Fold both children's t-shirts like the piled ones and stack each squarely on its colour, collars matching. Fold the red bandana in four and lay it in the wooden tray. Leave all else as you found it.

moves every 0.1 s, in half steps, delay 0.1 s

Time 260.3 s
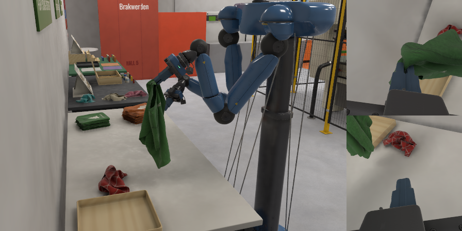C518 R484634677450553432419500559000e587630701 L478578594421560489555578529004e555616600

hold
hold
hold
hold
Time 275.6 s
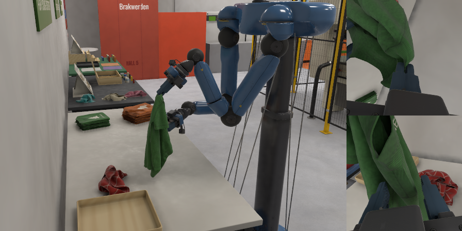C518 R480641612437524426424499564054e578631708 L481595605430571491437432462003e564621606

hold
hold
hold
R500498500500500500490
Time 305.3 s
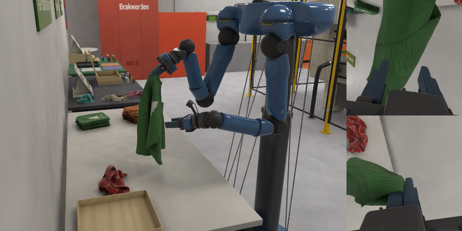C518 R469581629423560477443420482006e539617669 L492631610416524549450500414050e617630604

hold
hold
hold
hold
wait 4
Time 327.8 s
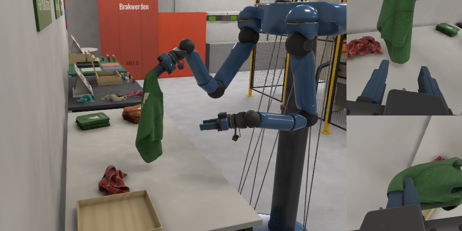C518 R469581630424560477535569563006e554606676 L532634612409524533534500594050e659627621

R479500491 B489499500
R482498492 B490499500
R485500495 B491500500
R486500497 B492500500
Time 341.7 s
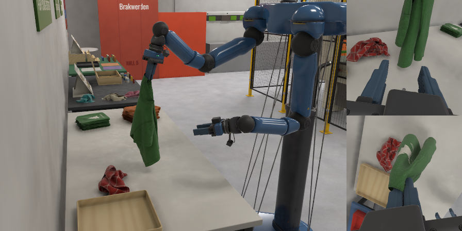C518 R468582629474596493565522572006e539570670 L523637602409524533534500594050e649631617

hold
hold
hold
hold
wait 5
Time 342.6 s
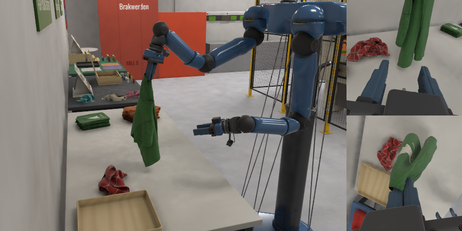C518 R468582629474596492565524572006e539570670 L523637602409524533534500594050e649631617

hold
hold
hold
hold
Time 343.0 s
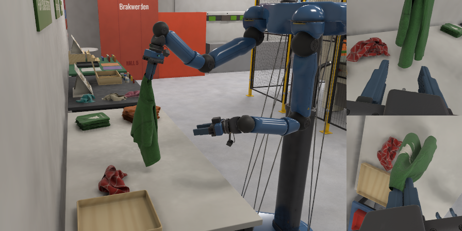C518 R468582629474596492565524572006e539570670 L523637602409524533534500594050e649631617

hold
hold
hold
hold
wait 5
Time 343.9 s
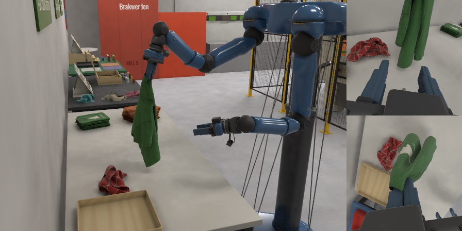C518 R468582629474596492565524572006e539570670 L523637602409524533534500594050e649631617

hold
hold
hold
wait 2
R501500502502500499500
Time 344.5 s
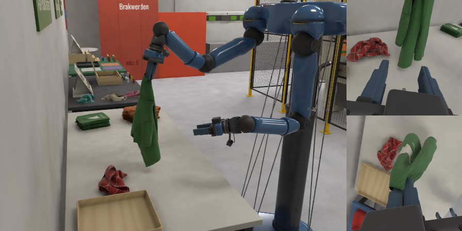C518 R468582629474596492565524572006e539570670 L523637602409524533534500594050e649631617

hold
hold
hold
hold
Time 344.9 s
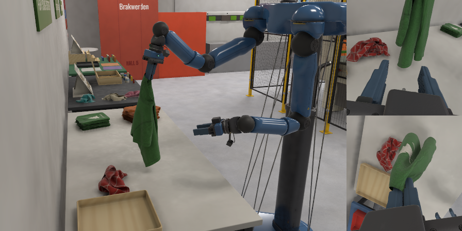C518 R468582629474596493565523572006e539570670 L523637602409524533534500594050e649631617

hold
hold
hold
hold
hold
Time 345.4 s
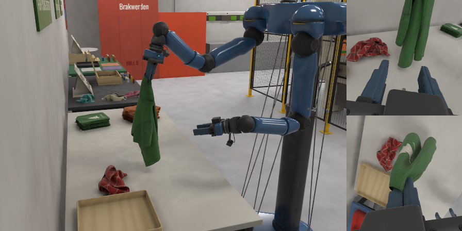C518 R468582629474596493565523572006e539570670 L523637602409524533534500594050e649631617

hold
hold
hold
hold
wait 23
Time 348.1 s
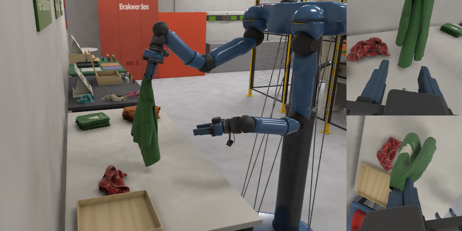C518 R468582629474596493565523572006e539570670 L523637602409524533534500594050e649631617

hold
hold
R500500500499500503500
hold
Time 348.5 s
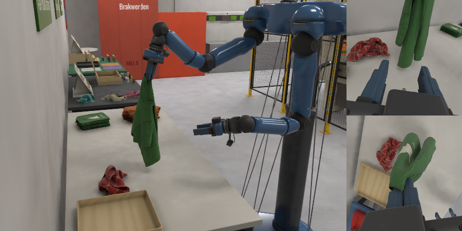C518 R468582629474596493565523572006e539570670 L523637602409524533534500594050e649631617

hold
hold
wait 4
L491496505
L478490511500498500500
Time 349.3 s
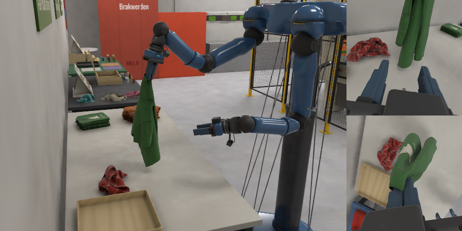C518 R468582629473596492565524572006e539570670 L523637602409524533534500594050e649631617

R500498500 L462482517500496500500
L448478522500494500497
L441474525500494500500
L441474525500494500500
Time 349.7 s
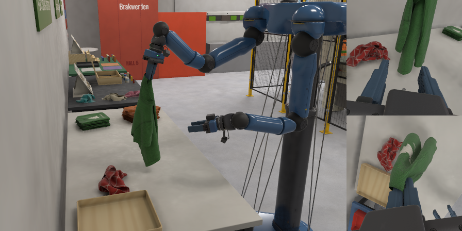C518 R468582629473596492565524572006e539570670 L515633606408524531532500595050e644631615

L443474524500494500500
L447476523500494500500
L458482518500496500500
L473486513
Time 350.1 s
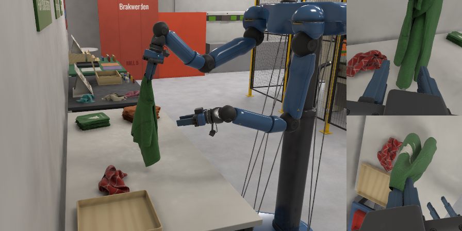C518 R468582629473596492565524572006e539570670 L502628611407524527527500596047e634631612

L487492505500498500500
hold
hold
hold
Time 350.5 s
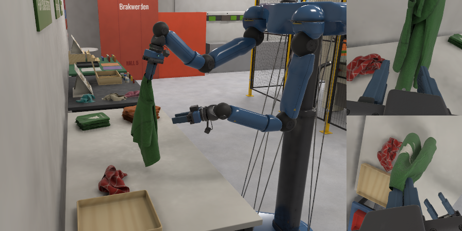C518 R468582629473596492565524572006e539570670 L498626612406524525526500597047e630630612

hold
hold
hold
hold
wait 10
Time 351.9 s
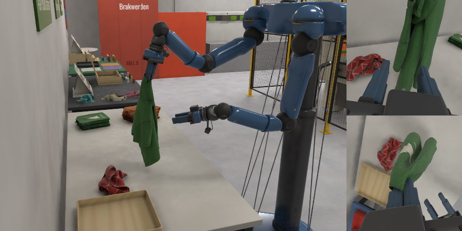C518 R468582629474596493565523572006e539570670 L498626612406524525526500597047e630630612

hold
hold
hold
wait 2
R503496501502500495500
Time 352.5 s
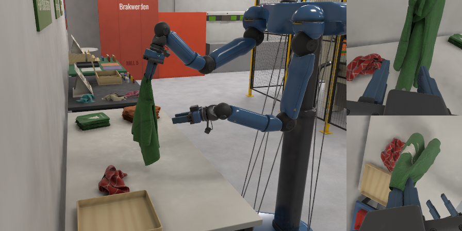C518 R468583629472596492565525572006e539572670 L498626612406524525526500597047e630630612

hold
hold
hold
hold
hold
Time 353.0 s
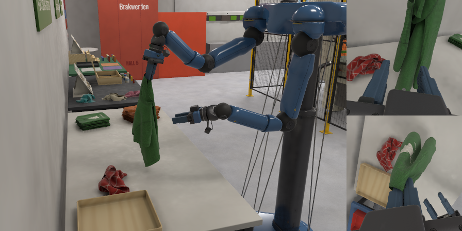C518 R468582629474596493565523572006e539570670 L498626612406524525526500597047e630630612

hold
hold
hold
hold
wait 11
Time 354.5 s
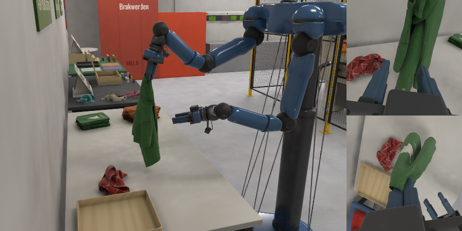C518 R468582629474596493565523572006e539570670 L498626612406524525526500597047e630630612

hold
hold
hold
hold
